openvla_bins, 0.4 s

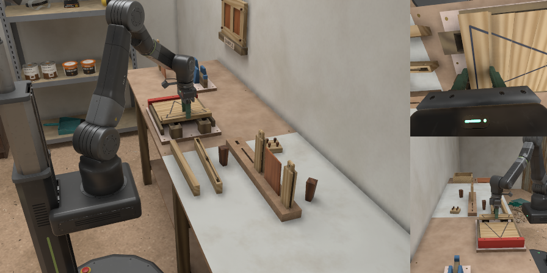R -82 -104 1733, 1 87 50, -31 -47 82, 49. Base. Camera 864, -1 -87 -50

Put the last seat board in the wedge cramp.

129 145 134 129 129 127 90 128 128 128
